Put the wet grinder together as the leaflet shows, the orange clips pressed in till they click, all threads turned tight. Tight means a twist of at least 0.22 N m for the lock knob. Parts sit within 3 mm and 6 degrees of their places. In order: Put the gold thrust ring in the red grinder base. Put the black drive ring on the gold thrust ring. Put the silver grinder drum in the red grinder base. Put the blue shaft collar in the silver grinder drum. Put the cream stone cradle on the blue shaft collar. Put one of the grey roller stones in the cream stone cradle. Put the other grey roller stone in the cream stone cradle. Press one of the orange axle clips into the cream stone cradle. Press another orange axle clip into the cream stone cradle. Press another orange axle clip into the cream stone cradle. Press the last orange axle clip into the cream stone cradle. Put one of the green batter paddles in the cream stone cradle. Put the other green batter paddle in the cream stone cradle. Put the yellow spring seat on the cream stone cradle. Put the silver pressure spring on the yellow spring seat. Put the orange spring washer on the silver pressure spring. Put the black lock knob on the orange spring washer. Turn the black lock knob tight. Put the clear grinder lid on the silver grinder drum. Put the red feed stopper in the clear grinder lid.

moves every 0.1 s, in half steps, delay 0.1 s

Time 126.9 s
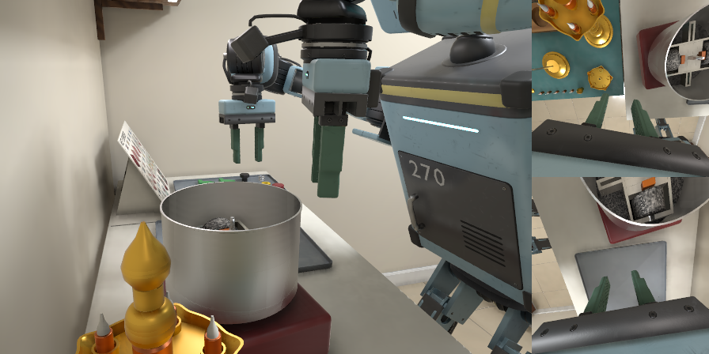C516 R491550454502600496407501463038e507506530 L517530347500600500500500600040e583486308

R502544618498502500500
R502544618
R502542618498502498500
R502542616498502498500
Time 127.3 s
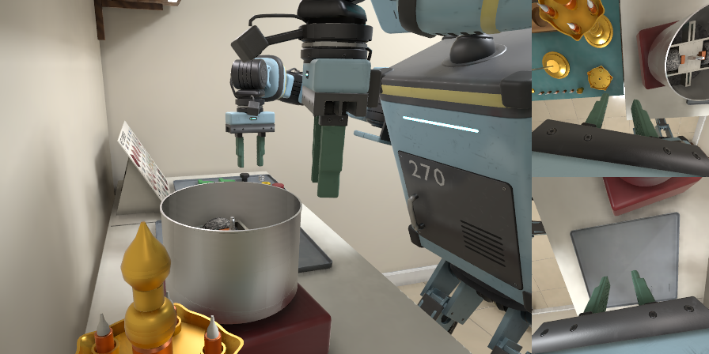C516 R492559480502600494407500465038e524516552 L517530347500600500500500600040e583486308

R500544615498502500500
R500544617e592528547
R502542618498502500500e587530538 Le498504500
R500542617e582526529
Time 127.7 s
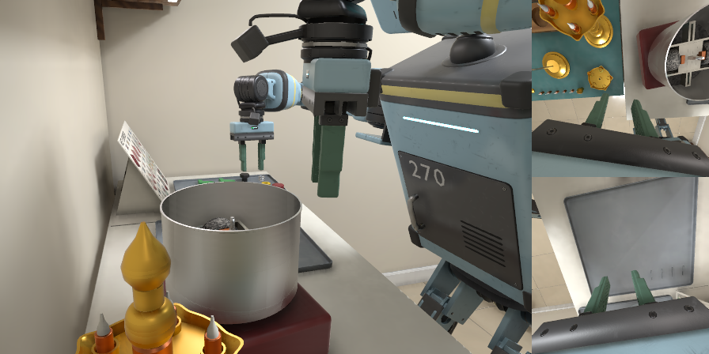C516 R493570510504600492406501466038e550524567 L517531347500600500500500600040e583487308

R500542617498502502500e574518522
R502546618e564512516
R500544617500502500500e551510512
R500542617498502500500e539510508
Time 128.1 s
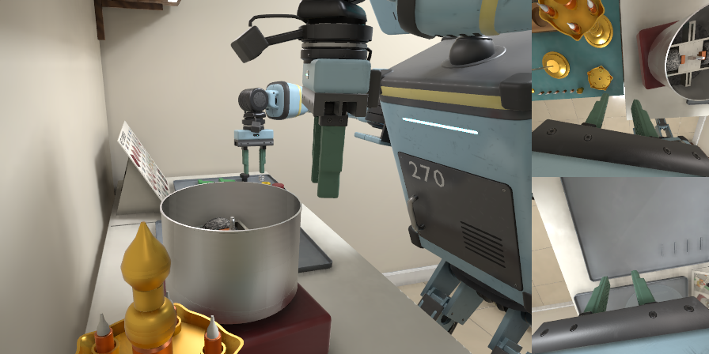C516 R494579533503599490406500467038e562527570 L517530347500600500500500600040e583487308

R501544620498502500500e530508505
R501544620500502500500e520506503
R500542617500502500500e508504503
R500542615500502500500e494500501
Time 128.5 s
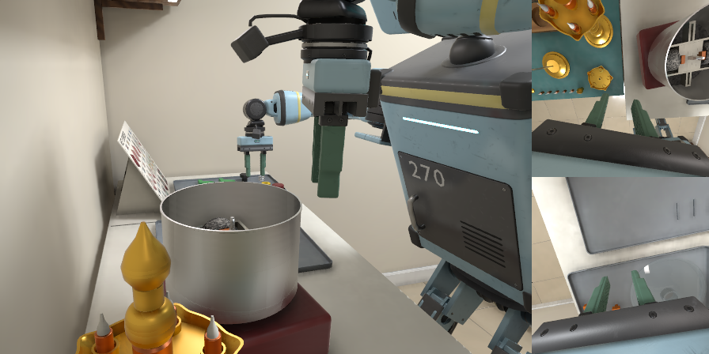C516 R495588559504599488405500469038e569529571 L517530347500600500500500600040e583487308

R498540613500502500500e484498499
R499536599500502500500e476502496 Le500500500
R500528579
R498518554
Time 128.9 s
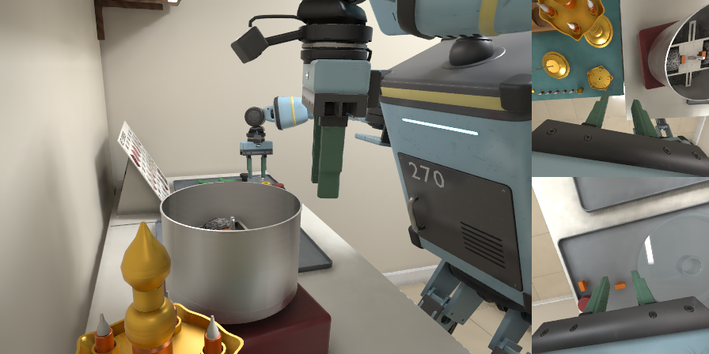C516 R496598585505599486404500470038e564529570 L517530347500600500500500600040e583486308

R499512532
R498504514
hold
hold
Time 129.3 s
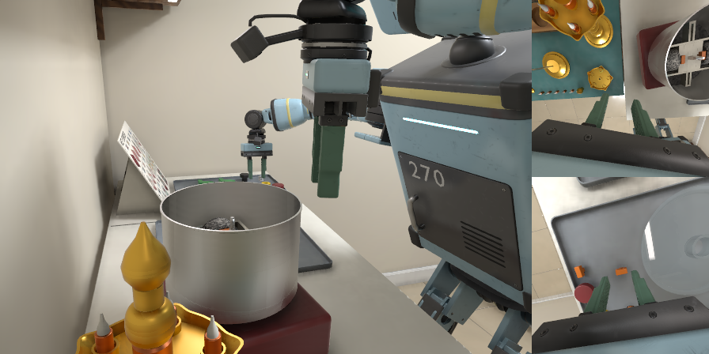C516 R496600591505599486405500470038e562529570 L517530347500600500500500600040e583487308

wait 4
R498502498
hold
hold
hold
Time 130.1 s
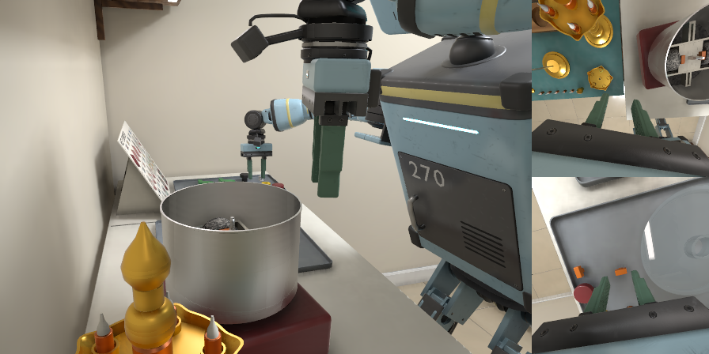C516 R495600591504599486405500470038e562529570 L517530347500600500500500600040e583486308

R500508500
R500518498498502500500
R500532498
R500544498
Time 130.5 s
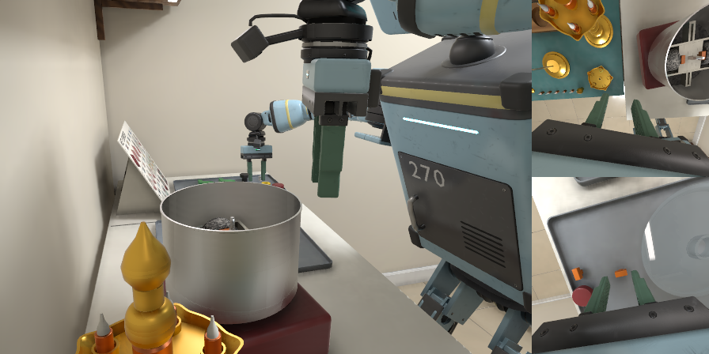C516 R496603591505599486404500471038e562529570 L517530347500600500500500600040e583486308

R500544498
R500538500
R500528500
R500518500
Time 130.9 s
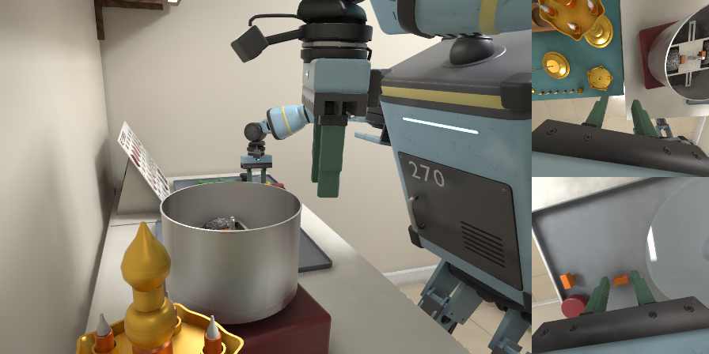C516 R496612590505599485404500471038e558529569 L517530347500600500500500600040e583486308

R500510500
R500504500
R500502498
R500500498500502500461
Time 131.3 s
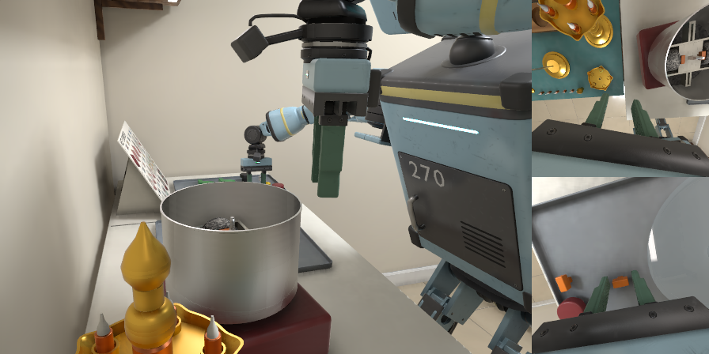C516 R496614590504599485404500471038e557529568 L517530347500600500500500600040e583486308

R500500500
hold
hold
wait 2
R500490500
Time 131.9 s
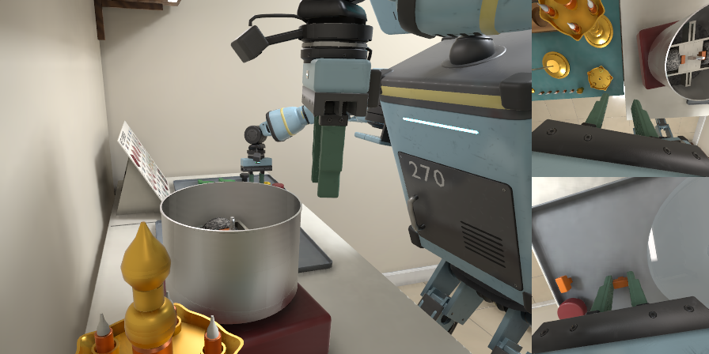C516 R496614590504599485404500472025e557529569 L517530347500600500500500600040e583486308

R501476496
R501458480500498500500e529504507
R501446458e539502508
R502446425500500498500e537498508
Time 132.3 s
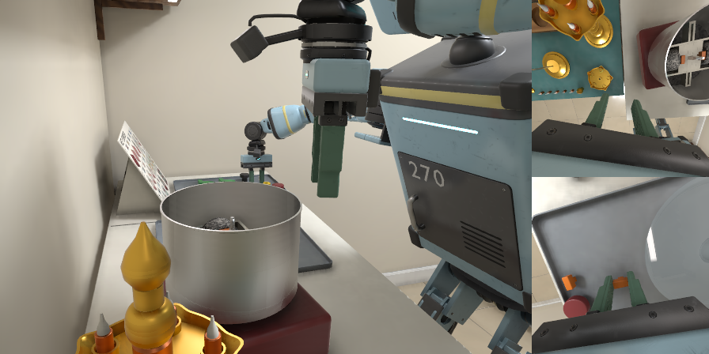C516 R496609588504599486404500471025e561529569 L517530347500600500500500600040e583486308

R504450399501498496500e531496507
R502452385e517498505
R502452383499498496500e508498503
R502450383e496498501
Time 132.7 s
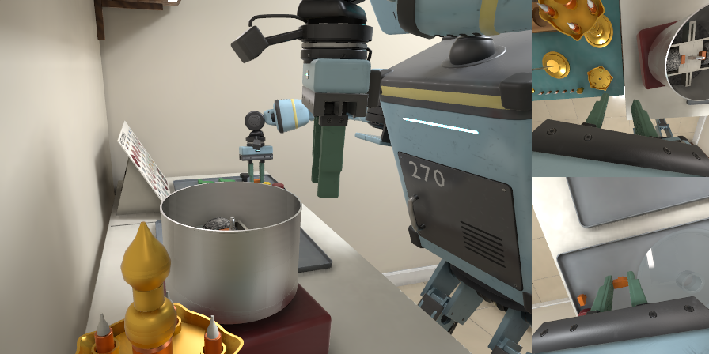C516 R496597569506599487405502470025e568529571 L517530347500600500500500600040e583487308

R503452381498498498500e486498500
R503452381499498496500
R503452381499498496500
R503450381499498496500
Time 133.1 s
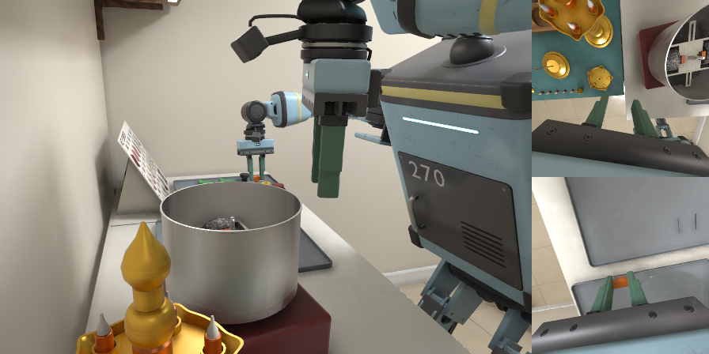C516 R496587543508599488405503469025e565528570 L517530347500600500500500600040e583486308

R502450383499498496500
R502452383499498496500
R502452385
R502452385500498498500
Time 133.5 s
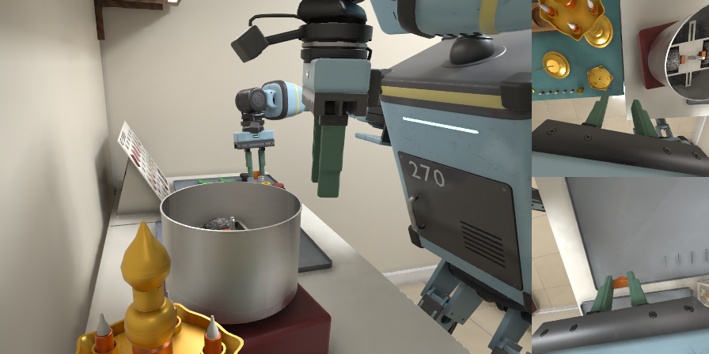C516 R496576517510599488405506468025e553524568 L517530347500600500500500600040e583486308

R502450385501498496500
R502452385501498496500
R502452385499498496500e412466444
R502452385498498498500e413458436
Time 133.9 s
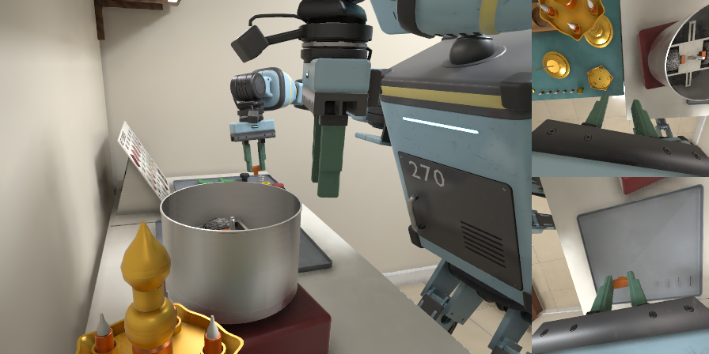C516 R496564489512599490406508466025e529518556 L517530347500600500500500600040e583486308

R502450385500498498500e417458424
R504452385e420460415
R502450385500498498500e433456410
R502452387e439456401
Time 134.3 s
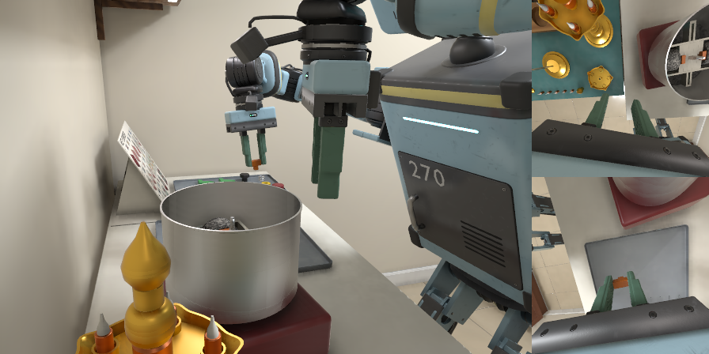C516 R496552463513599490407509465025e512508537 L517530347500600500500500600040e583486308

R502454385501498496500e447456397
R500454383
R501462381500498498500
R503478379
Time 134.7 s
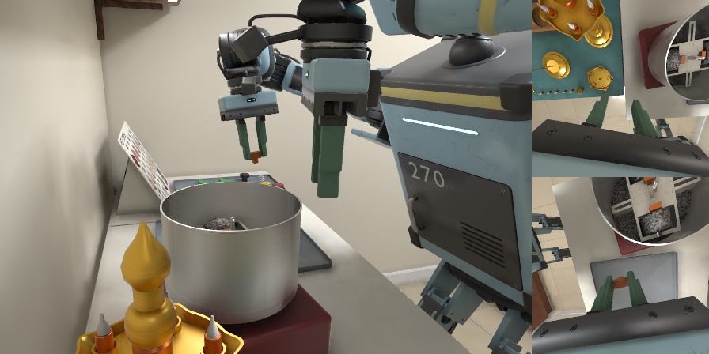C516 R496542437516598491408512464025e501499513 L517530347500600500500500600040e583487308

R501494377498498498500e480480383
R501506377498498498500
R501512377500498498500
R499520376
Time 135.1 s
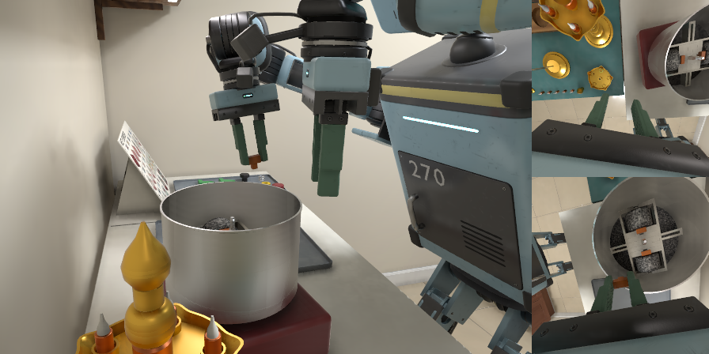C516 R496541413518598491408514462025e498496493 L517530347500600500500500600040e583486308

R499522376500498500500e513508377
R500536387e520518386
R499550405498498500500e519530404
R499566443e509536445
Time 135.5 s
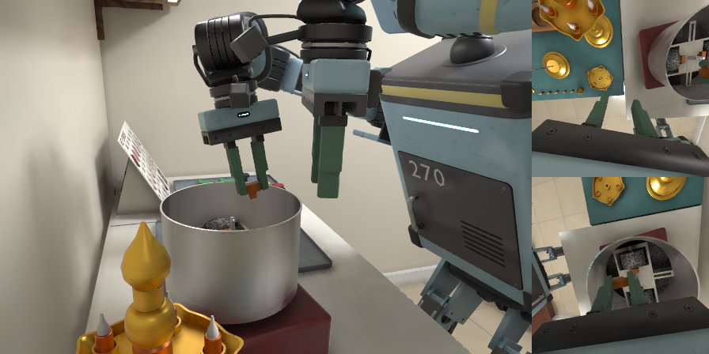C516 R496546386520598493409516461025e500499465 L517530347500600500500500600040e583486308

R497574481e497536483
R496556499
R497536504
R500516502
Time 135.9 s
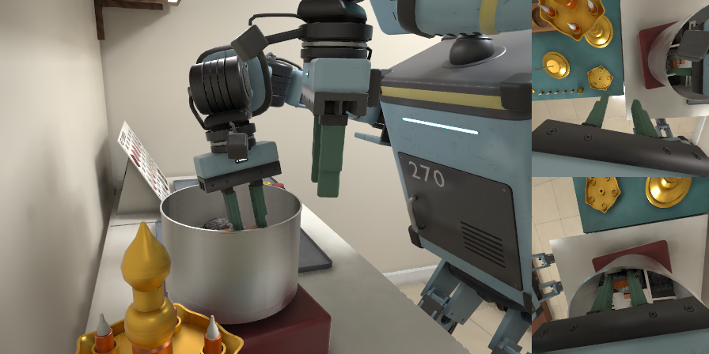C516 R496560379520598492409516461025e501507458 L517530347500600500500500600040e583486308

R500506500
hold
hold
hold
R503504494
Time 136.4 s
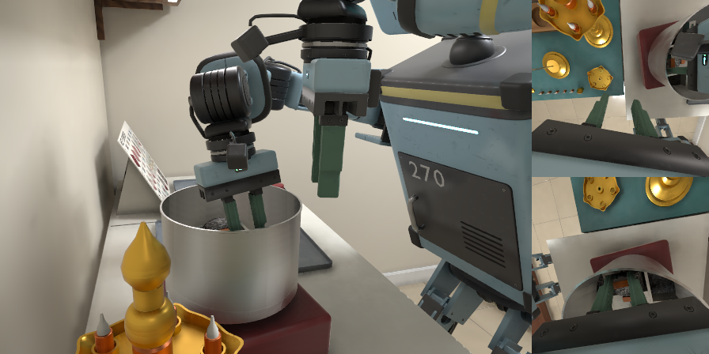C516 R496562379520598492409515461025e501508458 L517530347500600500500500600040e583487308

R508512487502498498500
R508524487
R506532491500498500500
R500528498
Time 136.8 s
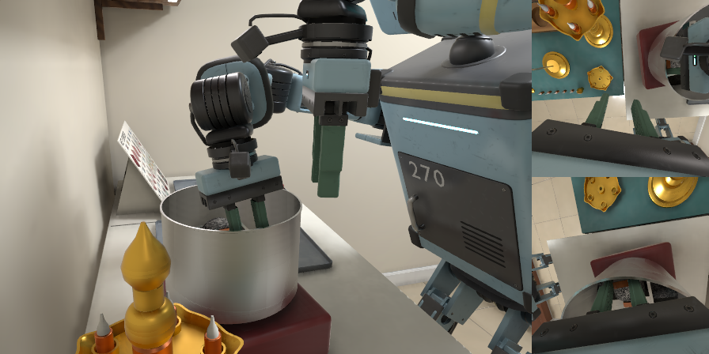C516 R497565377521598493410517460025e501510456 L517530347500600500500500600040e583487308

R498522502
R494510499
R492504497
R494502497499500506500
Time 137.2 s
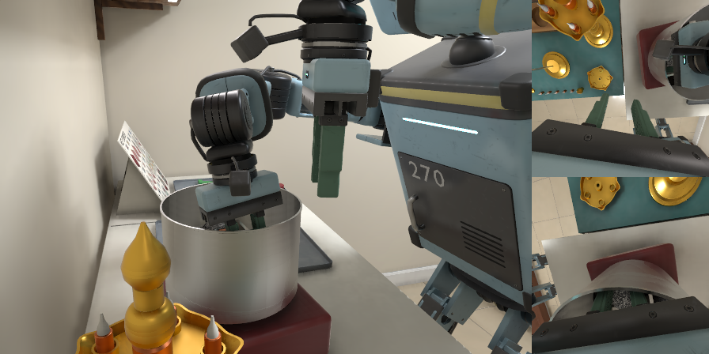C516 R497570377521598493410516460025e501513455 L517530347500600500500500600040e583487308

R496504499496500512500
R502506502491500517500e493482521
R507508505491500521500
R507504505494500515500
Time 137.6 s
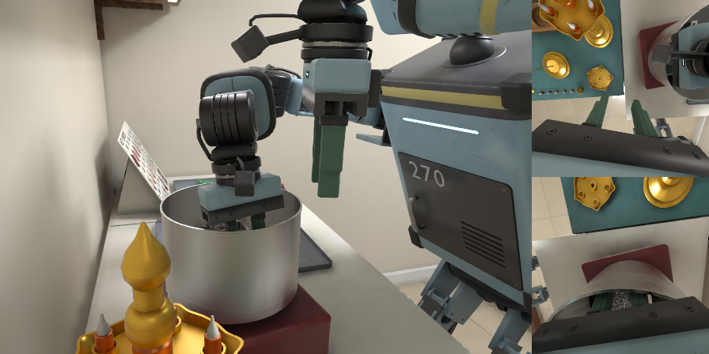C516 R496571376513599490409508459025e500511458 L517530347500600500500500600040e583487308

R504500503497500504500
hold
hold
R500508500504500503500
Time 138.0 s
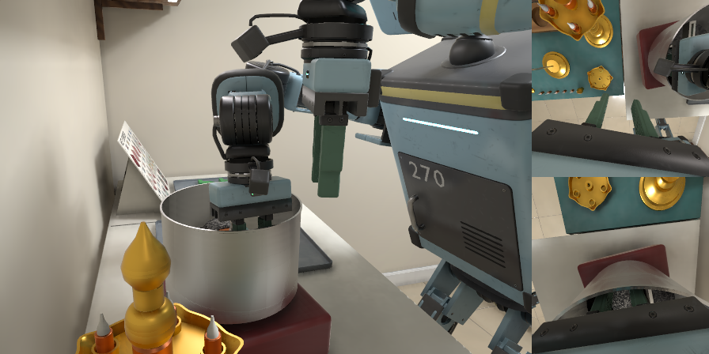C516 R497571377507599487409501459025e500509460 L517530347500600500500500600040e583487308

R502518498508500503500
R502526498508500503500
R500534500
R500536502
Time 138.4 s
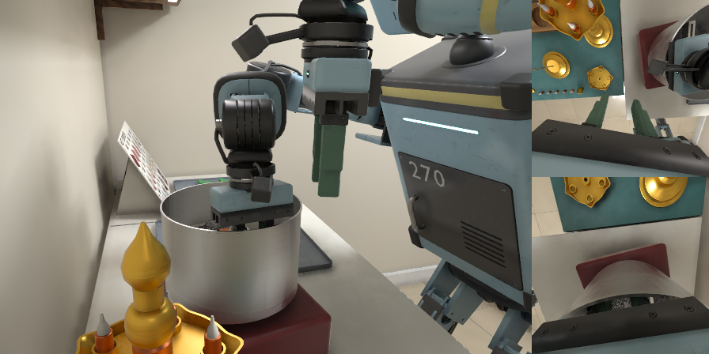C516 R497573377504599491409500459025e501510458 L517530347500600500500500600040e583486308

R500530502
R500516502499500496500
R500500502495500495500
R500498502
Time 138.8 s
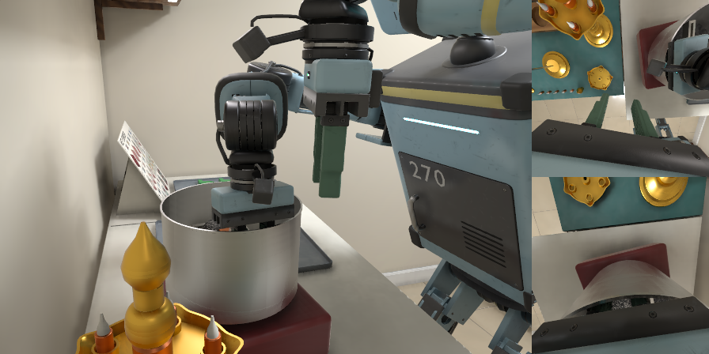C516 R497573377505599490409500459025e500510458 L517531347500600500500500600040e583487308

hold
hold
hold
R500498500498500498500
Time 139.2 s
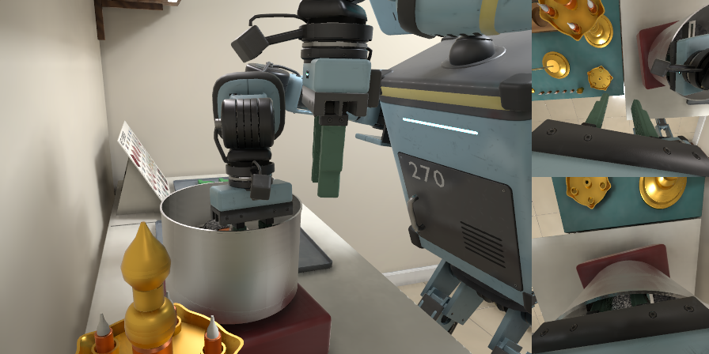C516 R497572377506599488409500459024e500510459 L517530347500600500500500600040e583487308

R500496502496500497500
R500494502496500497500e499492508
hold
R500496500
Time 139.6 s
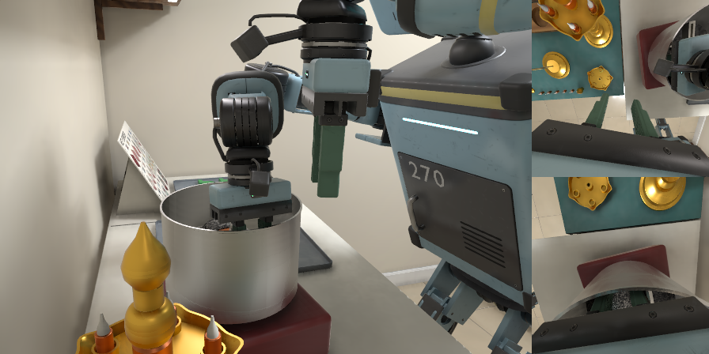C516 R497572377507599486409501459024e500510461 L517530347500600500500500600040e583486308

R500498500500500500500
hold
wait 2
R500502500
R500506500500500500510
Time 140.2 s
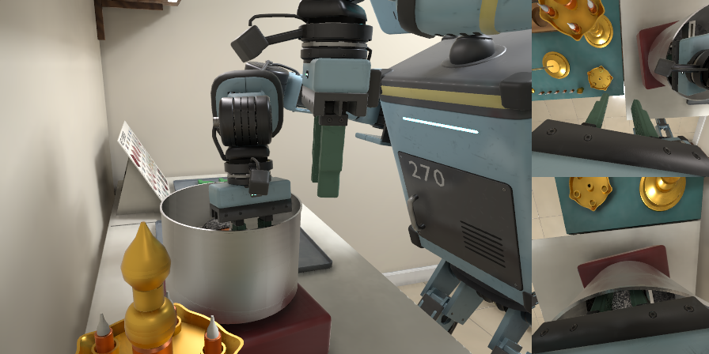C516 R497572377507599486409501459024e500509461 L517530347500600500500500600040e583486308

R500506500500500500507
hold
hold
R500500500
R500490502
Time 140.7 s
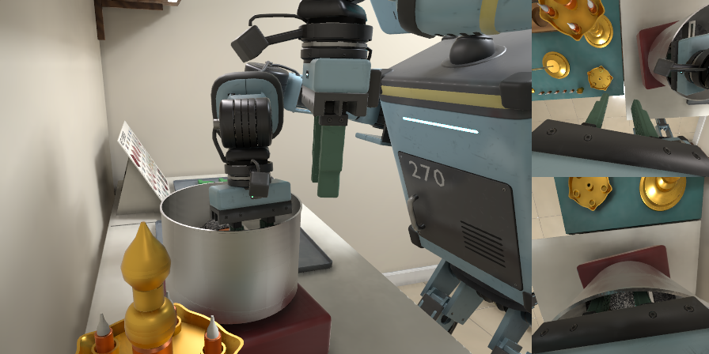C516 R497572377507599486409501459031e500510461 L517530347500600500500500600040e583486308

R498476502
R497454504
R497436508
R498424516500502500500e504458515
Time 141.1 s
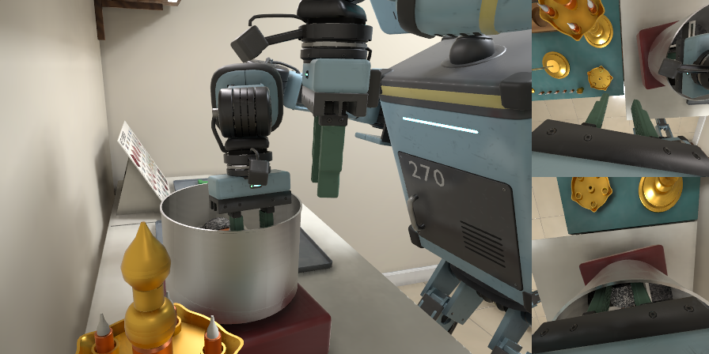C516 R497567377507599486409501459031e500507461 L517530347500600500500500600040e583486308

R500424526500506498500e502458527
R505436557502512498500e495460556
R508452588504518499507e493464582
R509466609505524497500e492472602
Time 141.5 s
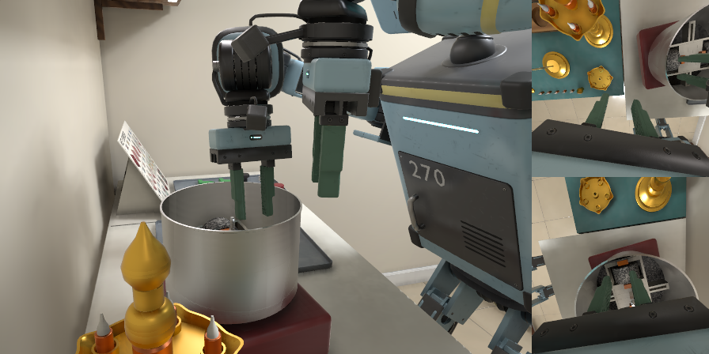C516 R497549387506599486406501465031e499496474 L517530346500600500500500600040e583486308

R510476619507526497500e495484609
R511482621507526497500e503486612
R513488622505526497500e510490613
R513498624507528495500e516500614
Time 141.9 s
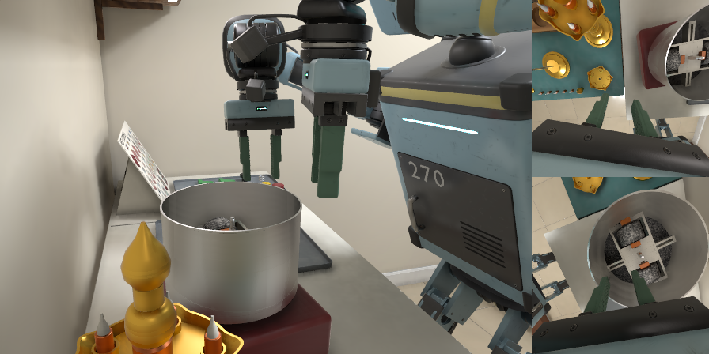C516 R500544413505599488401503484038e500493499 L517530347500600500500500600040e583486308

R513506624507528495500e523508611
R511514621507526497500e529516610
R511524621507526497500e535526609
R512534619507526497500e542534606
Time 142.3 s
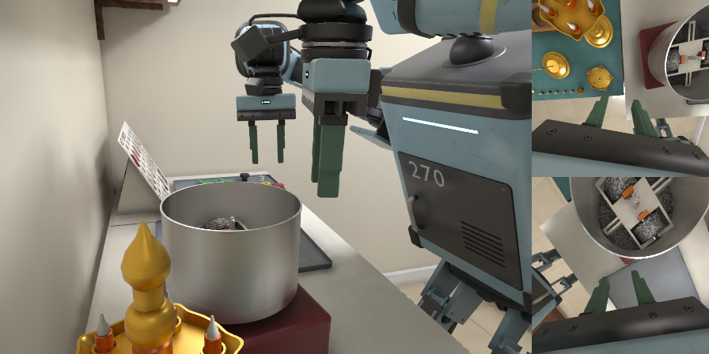C516 R502545436505599491400505502038e504495518 L517530347500600500500500600040e583486308

R510538617507526497500e551538603
R510540615507526497500
R512540613507524497500
R512542613507524497500
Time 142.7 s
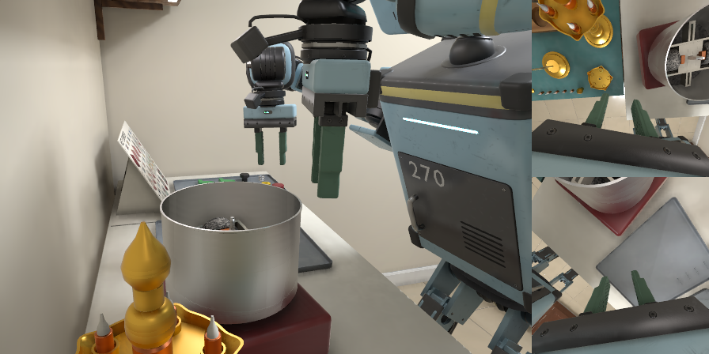C516 R505553462506600494403507522038e516504541 L517530347500600500500500600040e583487308

R510542615505524497500
R510540615504526499500
R510540613506526499500
R510542613507524497500
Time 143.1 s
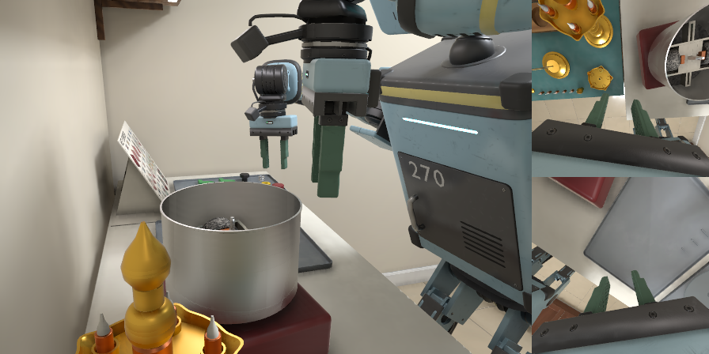C516 R508563491506600496410507543038e541521563 L517530347500600500500500600040e583487308

R508542615507524497500e603556539
R508540615506526499500e603554528
R510540613506526499500e598534520
R510542613506524499500e595510515
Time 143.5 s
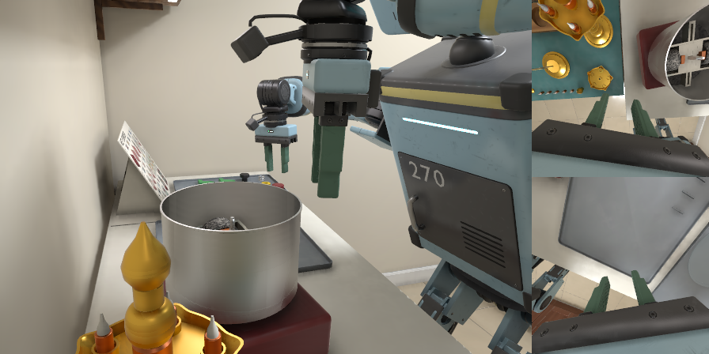C516 R511572516508600499420507560038e564532570 L517530347500600500500500600040e583486308

R508542615506524499500e584496509
R508540617506526499500
R508540617506526499500
R508540615506524499500e549506500
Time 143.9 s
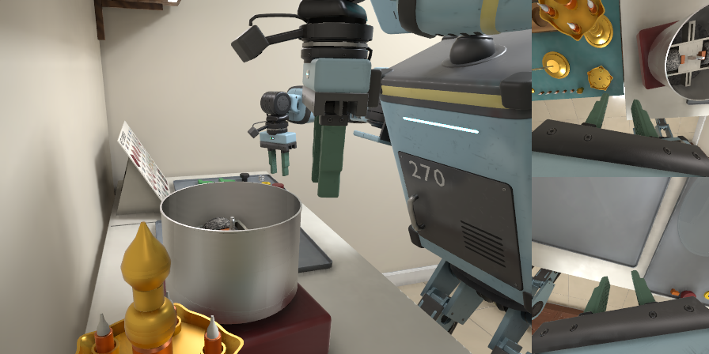C516 R514580538509600501432506573038e578532571 L517530347500600500500500600040e583486308

R510542615507524497500e535510497
R508542615506526499500e525506498
R508542615506526499500e514500498
R509540613506524499500e508502499
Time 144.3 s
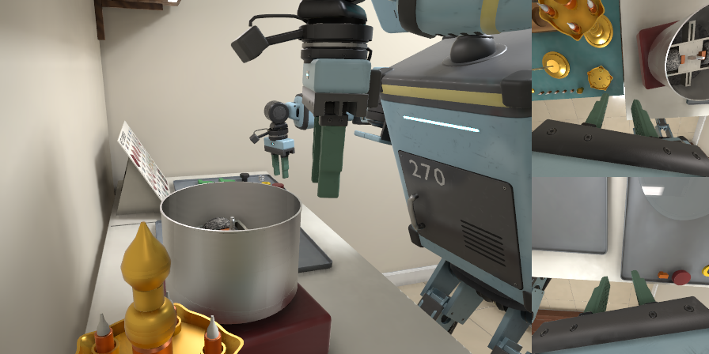C516 R517589564512599503447504585038e587533570 L517530347500600500500500600040e583486308

R509538607506522499500e500504500
R506530590506520499500e494502501
R503526573504516499500
R500518549502510500500
